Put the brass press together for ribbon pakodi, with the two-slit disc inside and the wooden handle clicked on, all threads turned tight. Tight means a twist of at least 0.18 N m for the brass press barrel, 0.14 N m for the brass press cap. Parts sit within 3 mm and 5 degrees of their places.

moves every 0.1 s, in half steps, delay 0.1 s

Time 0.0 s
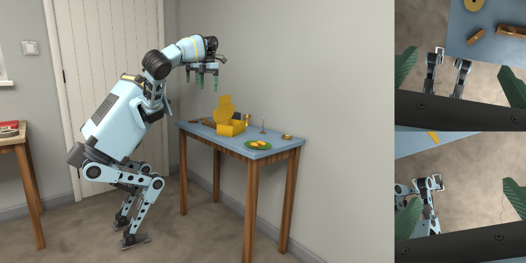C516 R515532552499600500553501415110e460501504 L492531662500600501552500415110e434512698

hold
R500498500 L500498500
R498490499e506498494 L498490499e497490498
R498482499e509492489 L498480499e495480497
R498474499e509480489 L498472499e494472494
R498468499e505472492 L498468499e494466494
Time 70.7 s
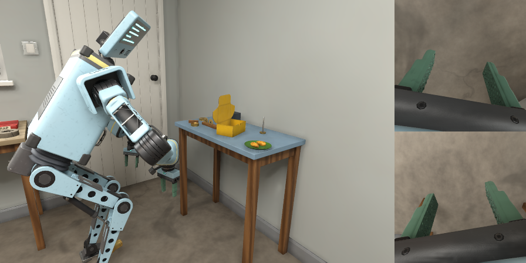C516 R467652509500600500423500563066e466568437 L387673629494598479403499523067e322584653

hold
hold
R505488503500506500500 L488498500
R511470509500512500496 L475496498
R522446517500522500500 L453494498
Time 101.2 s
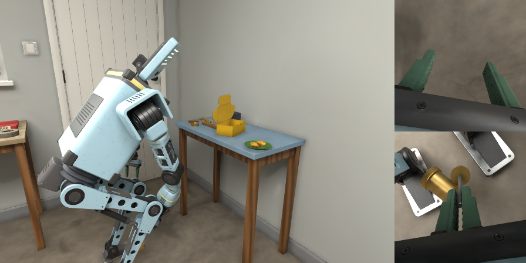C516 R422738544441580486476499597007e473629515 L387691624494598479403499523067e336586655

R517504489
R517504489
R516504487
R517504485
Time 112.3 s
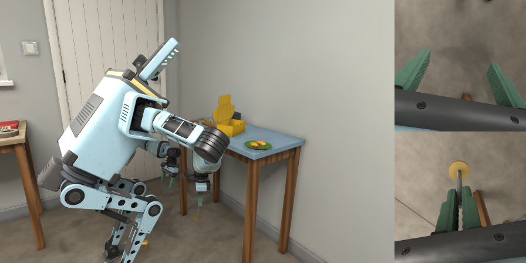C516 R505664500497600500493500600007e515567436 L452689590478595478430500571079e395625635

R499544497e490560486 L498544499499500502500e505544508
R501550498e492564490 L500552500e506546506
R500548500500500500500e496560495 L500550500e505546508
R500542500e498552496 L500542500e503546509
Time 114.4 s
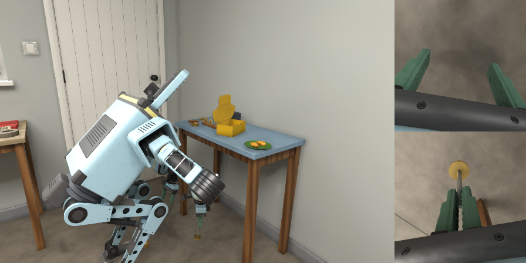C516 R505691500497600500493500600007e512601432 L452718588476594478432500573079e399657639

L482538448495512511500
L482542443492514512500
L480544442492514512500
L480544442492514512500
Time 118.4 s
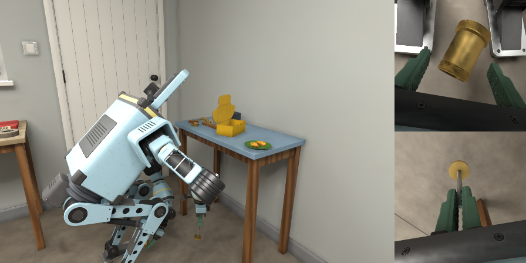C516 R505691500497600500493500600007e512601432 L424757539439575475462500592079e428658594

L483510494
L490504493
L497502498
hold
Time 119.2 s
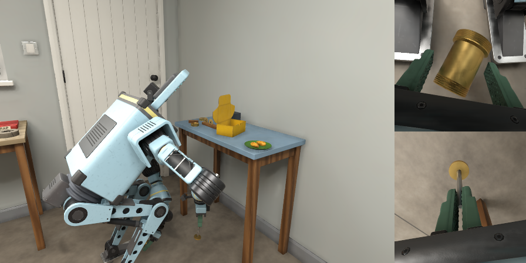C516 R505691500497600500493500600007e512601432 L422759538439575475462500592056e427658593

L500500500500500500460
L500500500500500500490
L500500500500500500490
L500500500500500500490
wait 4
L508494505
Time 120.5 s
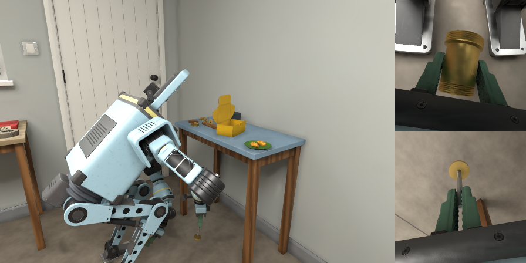C516 R505691500497600500493500600007e512601432 L429754543439575475462500592043e430657598

L562460548501498498500e531476551
L562460552507490493500e527472568
L559462555514480485500e522468584
L560462558516474482500e517464587
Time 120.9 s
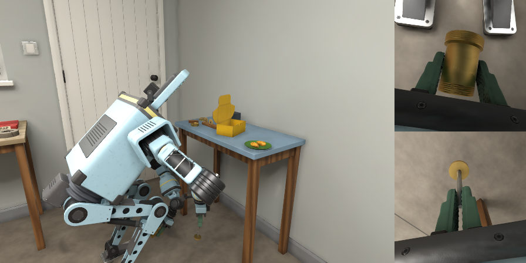C516 R505691500497600500493500600007e512601432 L441746552444579475457498590043e435653608

L557462559515474481500e512462584
L554462564515474481500e506460583
L548460565513472480500e501460579
L543460562513472480500e494460575
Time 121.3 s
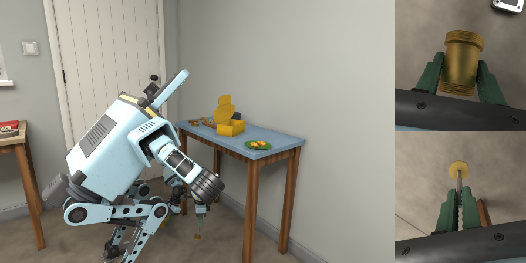C516 R505691500497600500493500600007e512601432 L455737567465590475436497577043e438642632

L536462554511474483500e490464563
L524472540506480487500e489474546
L512482525504488491500e491484528
L504492512502494497500e497492512
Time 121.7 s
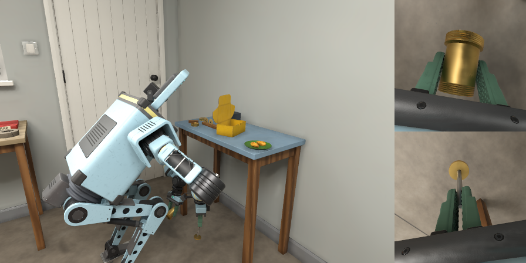C516 R505691500497600500493500600007e512601432 L461731576479595476426500567043e437637641

hold
L500500500
hold
R500498500
R500496500 L500494500
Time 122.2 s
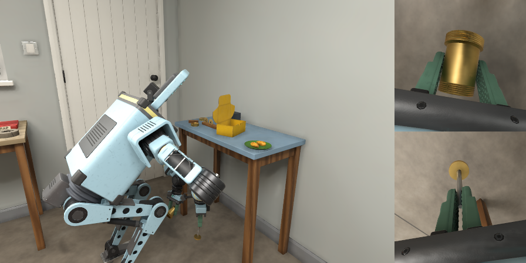C516 R505691500497600500493500600007e512601432 L462730577480595476424500566043e436636643

R500490500e497492498 L500488500e488498500
R500482500e493486496 L502482501e481494497
R500476500e492480497 L500476500e482486495
R500470500e492474497 L500470500501500498500e483476494
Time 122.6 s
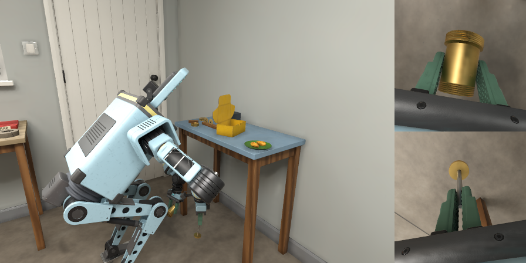C516 R505688500497600500493500600007e511598431 L462726577480595476425500566043e433634642

R500462500e491468496 L502464501e482468491
R500458500e489464495 L500458500e482462491
R500452500e489460495 L500452500e484460492
R502446501e490456493 L500446500e483458494
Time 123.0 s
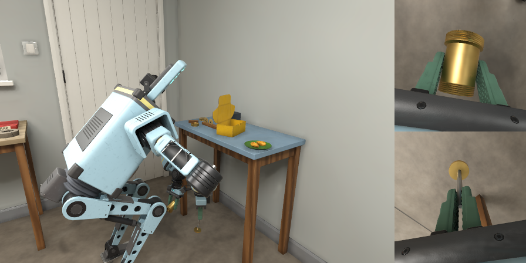C516 R505680500497600500493500600007e509593430 L462718577480595477424500566043e430628641

R502450501e491458496 L502448501e484456492
R500456500e491460496 L500454500e486456489
R498458499e491462496 L500456500e488458490
R500460500e491464496 L500460500e489460488
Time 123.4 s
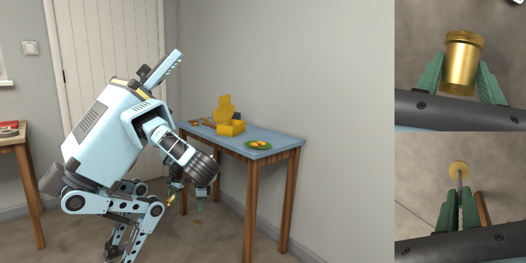C516 R505667500497600500493500600007e507582429 L462706577480595477424501566043e426616639

R502458501501500498500e492462497 L502458501e489458491
R500460500e492462497 L500460500e489460491
R500462500e492466497 L500462500e490462489
R500460500e494466498 L500460500e489462491
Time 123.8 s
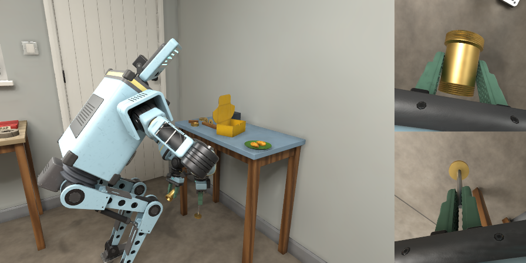C516 R505660500498600500493500600007e505575429 L462698577480595477424501566043e424609637

R500460500e494466498 L500460500e491462492
R500462500e494468498 L500462500e491462492
R500464500e494466498 L501462498e492462490
R500460500e496464499 L500458500e493460493
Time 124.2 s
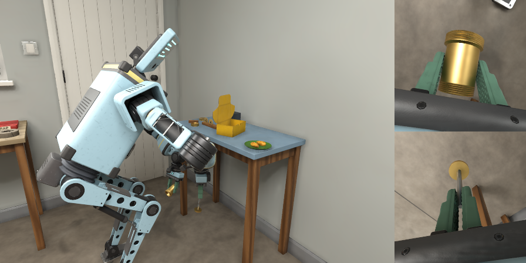C516 R505650500498600500493500600007e504566428 L462689577481595477424501565043e422599634

R500458500e496464499 L500458500e492462495
R500460500e496466499 L500460500e492464495
R500462500e496468499 L500462500e493464493
R500462500e496466499 L500462500e494464494
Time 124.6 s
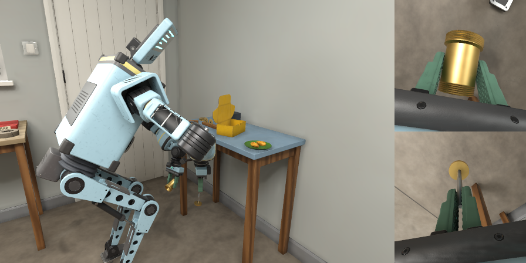C516 R505641500498600500493500600007e502558428 L462680577480595477424501565043e420591633

R500462500e496466499 L500462500e494464494
R500462500e496466499 L500460500e494464494
R500458500e496464499 L500458500e493462496
R500460500e496464499 L500460500e493464496
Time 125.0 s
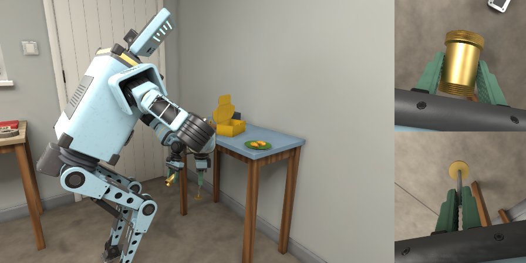C516 R505632501498600500493500600007e501550428 L462671577480595477424501565043e419583632

R500458500e498464499 L502458501e495464497
R500460500e498466499 L500460500e495464497
R500464500e497466501 L500462500e493466496
R500462500e496466499 L500460500e493464496
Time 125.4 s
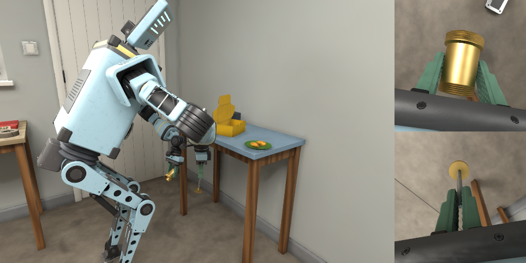C516 R505624501498600500493500600007e501542428 L462662577481595477424501566043e418575631

R502458501e496464499 L500458500e493462496
R502456501e496462499 L502456501e493460496
R500458500e496462499 L501458503e494460494
R500458500e496462499 L500458500e494460494
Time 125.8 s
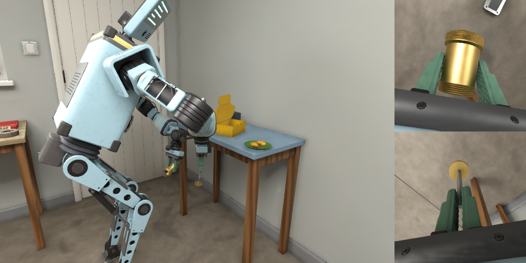C516 R506614501498600500493500600007e500534427 L463653578481595477424500565043e416566629

R500460500e496462499 L500458500e493460493
R500460500e496462499 L500458500e494460491
R500458500e496462499 L500458500e492460490
R498458499e494462498 L500458500e490460489
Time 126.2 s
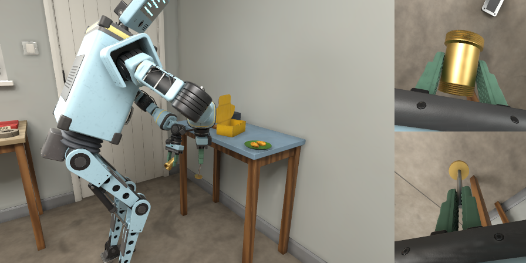C516 R506605501498600500493500600007e499526427 L463644578481595477424500565043e415558627

R498460499e493462500 L498460499e490460486
R500466500e492464502 L498464499e491460480
R498474499499500502500e491468503 L498472499e493462474
R498480499e492478502 L499480497e493472478
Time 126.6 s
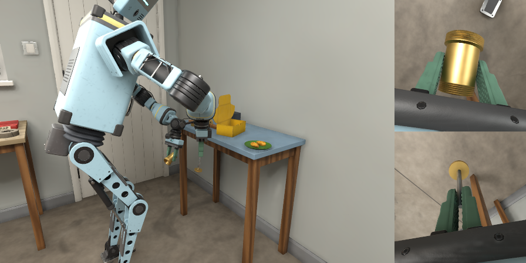C516 R505598501498600500493500600007e497518428 L462636578480595477424501566043e413549623

R497488498e494488498 L495488497e493488486
L495496497499500502500e493500493
R500496500 L498496499e497504498
hold
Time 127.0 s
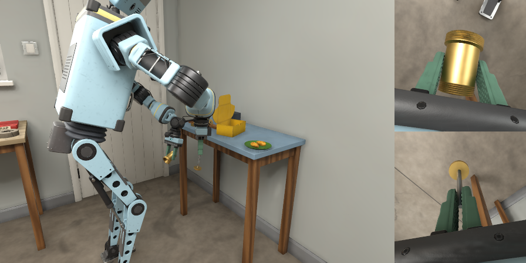C516 R505597500497600500492500600007e496517428 L461636577480595476424500565043e411548620

hold
hold
hold
R500488500499496502500 L498484506497494498500
R499474504499492502500 L494470513492486495500
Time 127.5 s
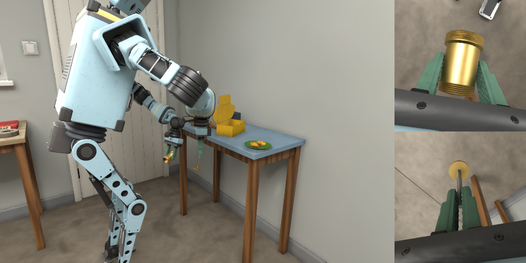C516 R505596500497600499492500600007e496516428 L461635577480595476424501565043e410548622

R496456514500484500500 L488446526484474492500
R490442527503476499500 L485424533478464490500
R484436542502472501500 L488408540472458489500
R480436556500470500500 L490400541469456489500
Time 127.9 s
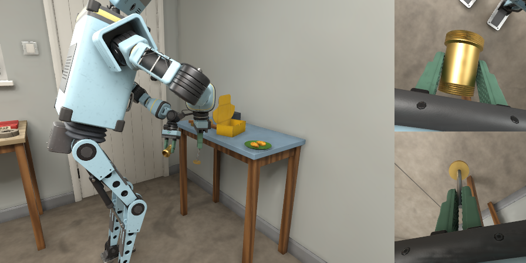C516 R504588503497600500481500598007e498515428 L459624582491592463414511549043e399546634

R477438564500470500500 L495394544467456493500
R477444569500474500500 L500392540463456495500
R478448571500474500500 L505390539460458495500e426466540
R476452573501474503500 L509388537457460496500e434468531
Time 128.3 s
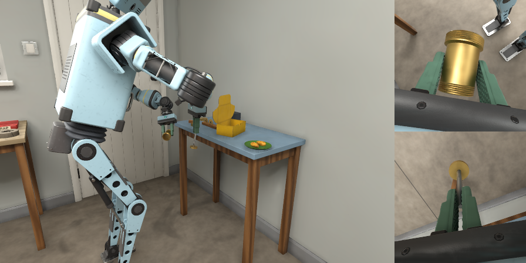C516 R499573518498600499457500590007e505521444 L458598592515577439404526508043e376538649

R477452576502474501500 L518386535454460497500e441476521
R477454576500474500500e535492589 L521390530451460499500e452484512
R480454578500472500500e541466591 L527394525448462499500e465492503
R486454577502470501500e537456586 L533400519447466501500e476502496
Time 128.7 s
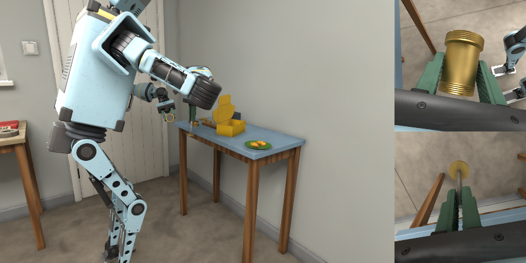C516 R494563535498600498439500579007e513520464 L462573599538552423407522470043e365534653

R492458567502468501500e529458576 L537416510447472501500e489514491
R500460555502468501500e523456560 L537430502451476502500
R503470535502474501500e515462536 L528452497464484500500
R506482516502484501500e509472515 L518472498478490500500
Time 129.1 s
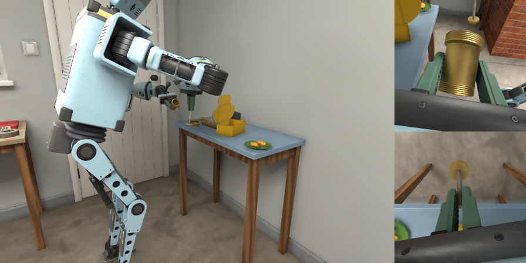C516 R493554548498600498422500563007e518511477 L469556601553523418416504446043e363537650

R504492505 L508488498490496501500
L502496497
hold
hold
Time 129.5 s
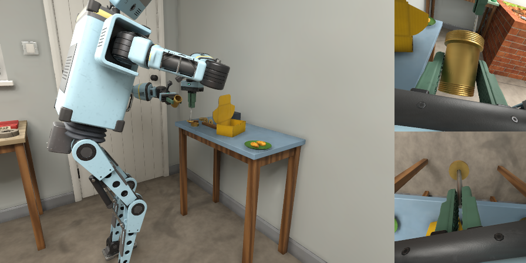C516 R494553549498600498419499559007e519510477 L471554601555518418417500444043e364538650

B501500500
B507504500
B518510500
L501500506498500499500 B530517501
B541523501
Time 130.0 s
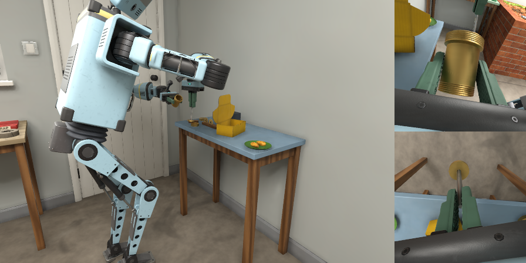C516 R496552554498600499419499559007e523510485 L473554605555518419417500444043e367538657

B548527501
B551528501
B550528501
B546526501
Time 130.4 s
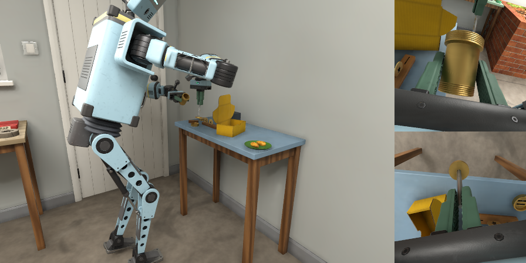C516 R506553574498600498419499559007e531510502 L483554625555517419417500444043e375538674

B539522501
B529516500
B516509500
hold
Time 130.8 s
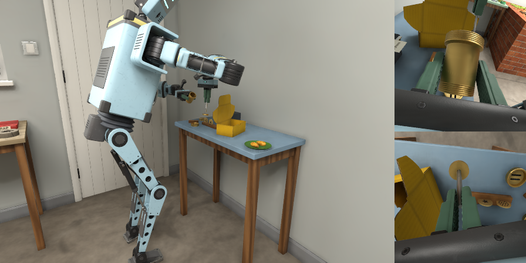C516 R516553594498600498419499559007e541510522 L493554645555517419417500444043e385538693

R497496493
hold
hold
hold
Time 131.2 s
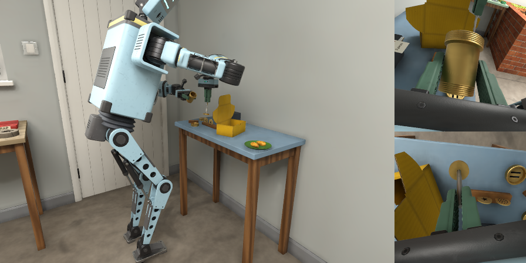C516 R515552593498600498419499558007e541510521 L492554644556517419417500444043e385538693

hold
hold
R498504506501500498500
R496512517505500496500
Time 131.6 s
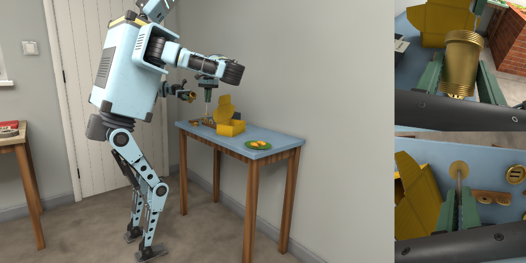C516 R515553593498600498419499558007e541510522 L492554644556517419417500444043e385538693

R491526528509500494500
R490540534510500492500
R491554532511500490500
R494564527511500490500
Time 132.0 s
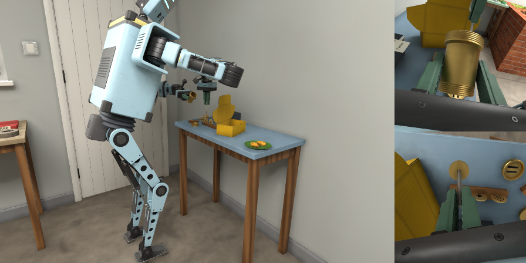C516 R514560600503600505419500558007e539515525 L492554645556517419417500444043e385538693

R496564517509500494500
R496556509
R498542503
R500526500501500498500
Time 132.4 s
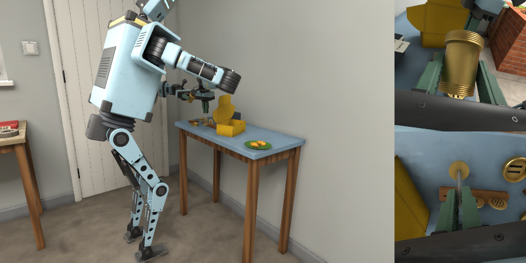C516 R513572603507599510419500559007e537520526 L492554644556517419417500444043e385538693

R500510500
hold
R500498500
hold
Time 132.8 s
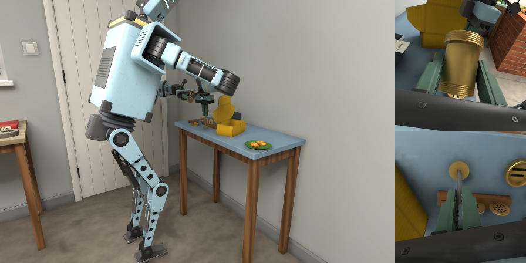C516 R513575604507599510419500559007e536522525 L492554645556517419417500444043e385538693

hold
R500500500
R500502500
R500504500
R500506500
R500508500
R498510499
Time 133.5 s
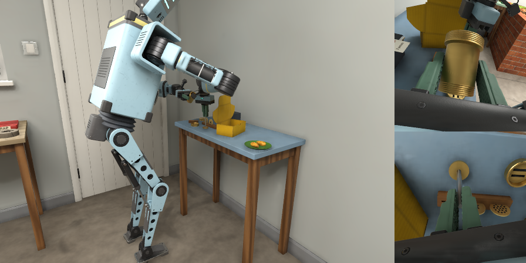C516 R513576604507599510419500559007e536522525 L492554645556517419417500444043e385538693

R498510499
R500508500
R500508500
R501508498
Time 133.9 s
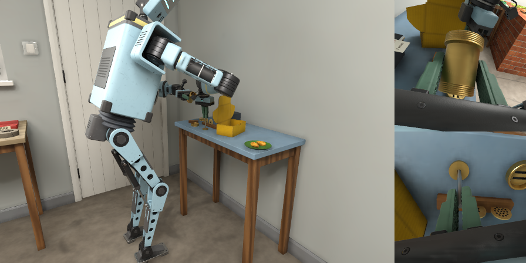C516 R513578604507599510419500559007e536523525 L492554644556517419417500444043e385538693

R500500500
hold
hold
hold
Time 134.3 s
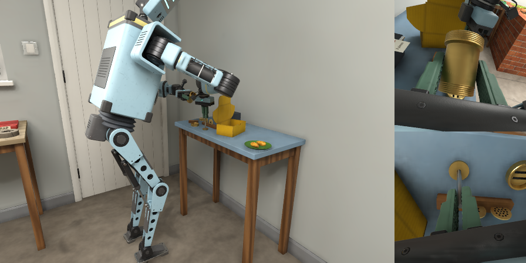C516 R513578604507599510419500559007e536523525 L492554644556517419417500444043e385538693

hold
hold
R501500498500500500521
hold
hold
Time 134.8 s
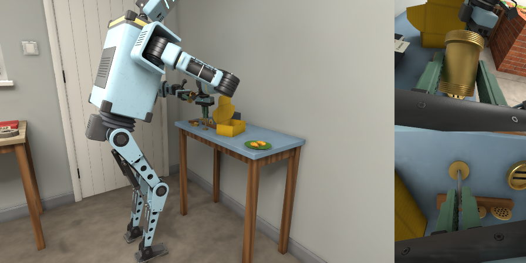C516 R513578604507599510419500559007e536523525 L492554645556517419417500444043e385538693

hold
hold
hold
hold
hold
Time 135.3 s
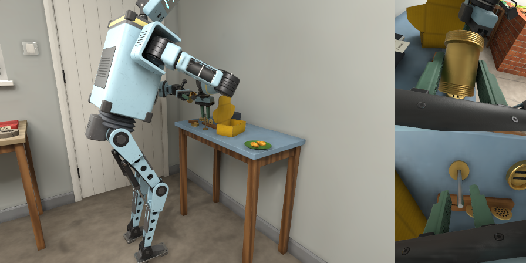C516 R513578603507599510419500559028e536523525 L492554645556517419417500444043e385538693

R500496500
R500486500
R499470502
R498448503
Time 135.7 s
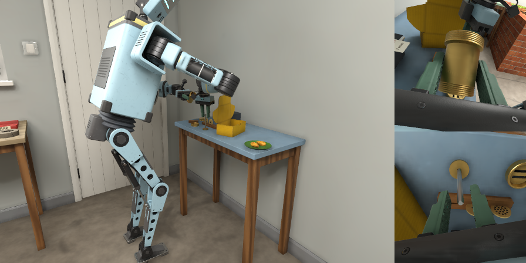C516 R513575603507599510419500559028e537521525 L492554645556517419417500444043e385538693

R498430511500500500507
R494422520501500503500
R488420533507496507514
R481424547521488519500
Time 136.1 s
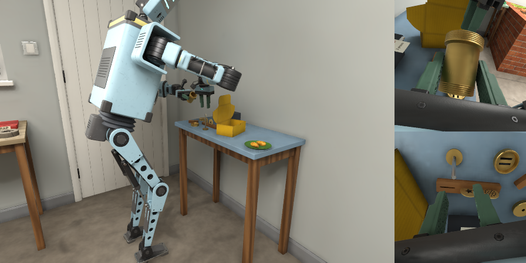C516 R512558608505599513418497557048e539515530 L492554645556517419417500444043e385538693

R475432557533484526515
R472442565538482530500
R471452567541482529510
R471462567541482529500
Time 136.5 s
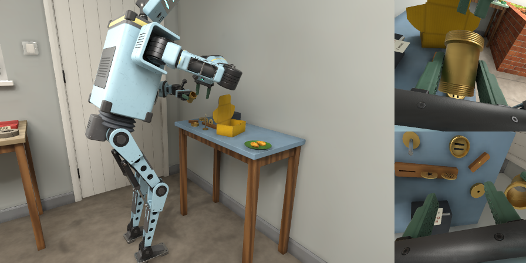C516 R506545621482591538415466541073e539516529 L492554644556517419417500444043e385538693

R472474561542484527500
R475486550540486523500
R479496536533488519500
R486502522525492514500
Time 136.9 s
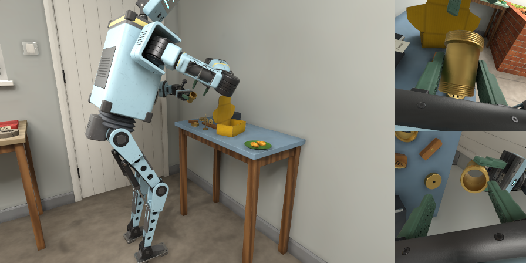C516 R500541633461571558420442518073e535524527 L492554644556517419417500444043e385538693

R492502512513496509500
hold
R499500502502500501500
hold
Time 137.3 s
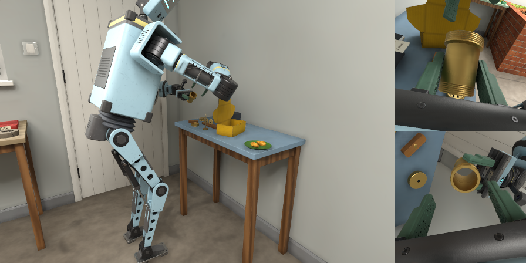C516 R499541634457566562422438512073e534527526 L492554645556517419417500444043e385538693

hold
R496504502
R487508508
R478514519
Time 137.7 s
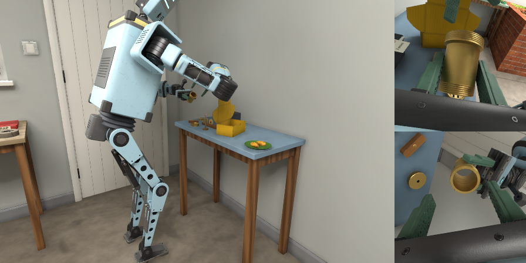C516 R498542635457566562422438512073e533527527 L492554644556517419417500444043e385538693

R472518525499498502500
R475522524
R481522521
R485522519
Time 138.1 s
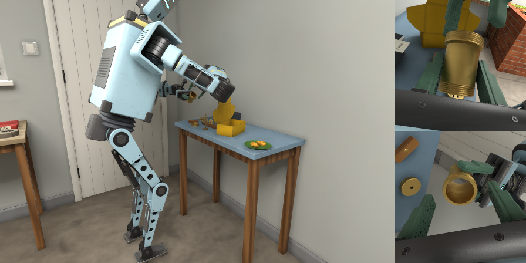C516 R493546641456566561423437512073e531530533 L492554645556517419417500444043e385538693

R486520517
R490514512
R496508507
R498504503
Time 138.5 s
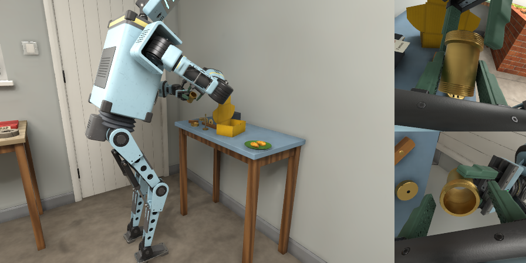C516 R491550644456566561423438512073e530532536 L492554645556517419417500444043e385538693

hold
hold
R500500500500500500460
R500500500500500500460
R500500500500500500460
